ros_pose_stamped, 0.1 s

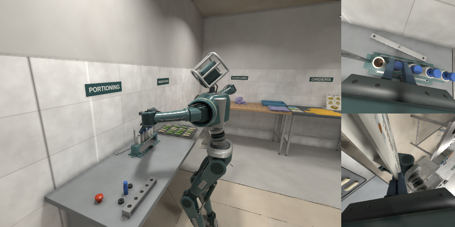R 108 -409 188, -40 61 -68, -87 -1 50, 2. L 548 130 167, 57 1 -82, 1 -100 0, 21. Base. Camera -157 1169 638, 38 -89 -25, -92 -40 1
right_pose: {position: {x: 0.1080, y: -0.4087, z: 0.1876}, orientation: {x: -0.590, y: 0.702, z: 0.396, w: 0.048}}
right_gripper: {position: 0.0025}
left_pose: {position: {x: 0.5479, y: 0.1303, z: 0.1672}, orientation: {x: -0.954, y: -0.003, z: -0.301, w: 0.003}}
left_gripper: {position: 0.0214}
base: {forward: 0.0000, left: 0.0000, turn_left: 0.000}

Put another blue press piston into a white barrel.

right_pose: {position: {x: 0.1081, y: -0.4087, z: 0.1878}, orientation: {x: -0.589, y: 0.702, z: 0.397, w: 0.047}}
right_gripper: {position: 0.0003}
left_pose: {position: {x: 0.5475, y: 0.1313, z: 0.1662}, orientation: {x: -0.954, y: -0.003, z: -0.300, w: 0.004}}
left_gripper: {position: 0.0314}
